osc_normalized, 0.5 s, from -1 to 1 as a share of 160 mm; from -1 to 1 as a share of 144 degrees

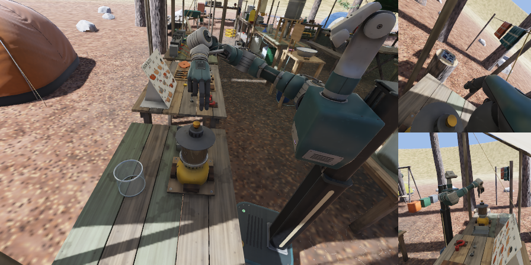R 462 75 1134, -10 18 -98, -32 93 21, 96, tips 15 -12 123, 24 105 124, 6 106 125, -10 40 67, -21 39 60. Camera 329 628 1441, 19 -76 -62, -95 -30 8

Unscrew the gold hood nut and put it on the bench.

[0.013, 0.174, -0.008, -0.061, -0.035, 0.011, -1.00, 0.000, 0.000, 0.000, 0.000, 0.000, 0.000, 0.000, 0.000, 0.000, 0.000, 0.000, 0.000, 0.000, 0.000, 0.000]
